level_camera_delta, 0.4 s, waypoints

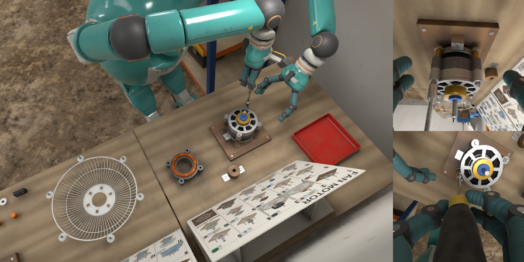R 145 679 530, 0 100 0, -54 0 -84, 15, tips 0 -17 145, 12 15 146, -12 16 146. L 223 804 525, -50 82 -28, 48 -1 -88, 105, tips 0 61 146, 12 -60 147, -12 -61 147. Base. Camera 930, -2 88 47, 100 3 0

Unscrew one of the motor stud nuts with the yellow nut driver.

R499506500500500500485t500523489i500480491m500480491 L500500500500500500501t500501500i500500500m500500500 B500500500
